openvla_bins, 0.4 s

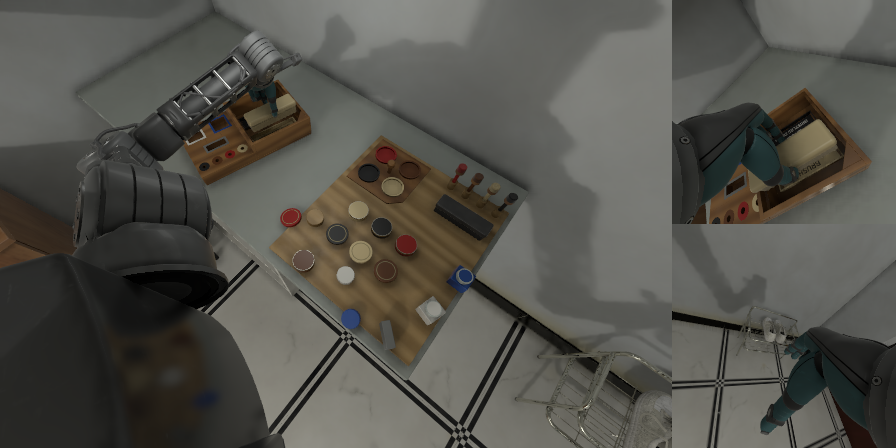R 342 645 320, 0 44 90, 95 -28 14, 96, tips 15 -12 123, 21 106 124, 4 106 125, -13 107 122. L -190 -333 855, 8 52 85, 55 69 -47, 25, tips 16 -19 124, 16 -74 126, 6 -45 62, -10 -43 55. Base. Head 72 64. Camera 1499, 0 -44 -90

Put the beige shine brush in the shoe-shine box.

128 128 128 128 128 128 255 128 128 128 128 128 128 128 128 128 128 128 128 128 130 136 130 118 133 26 128 128 128 128 128 128 128 128 128 128 128 128 128 128 128 128 128
